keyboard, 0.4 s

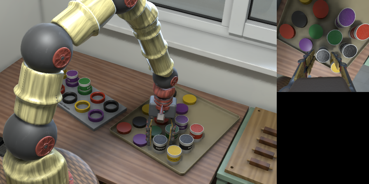R 102 1057 1113, -1 100 -1, 100 1 -10, 63. Base. Camera 1117, 1 60 80, 100 -2 0

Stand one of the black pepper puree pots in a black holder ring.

> a1 f1 x17
